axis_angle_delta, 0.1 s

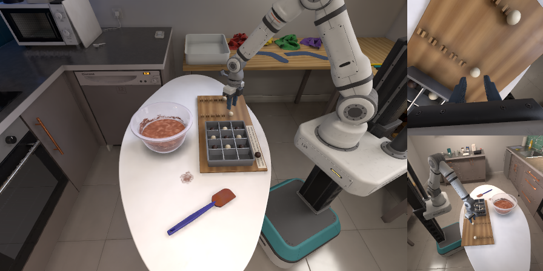R 306 -412 81, 0 0 -100, -93 -37 0, 35. Base. Camera 818 307 688, -32 -65 -69, -90 44 1

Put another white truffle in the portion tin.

position: 0.0 0.0 -1.6
base: 0.0 0.0 0.0
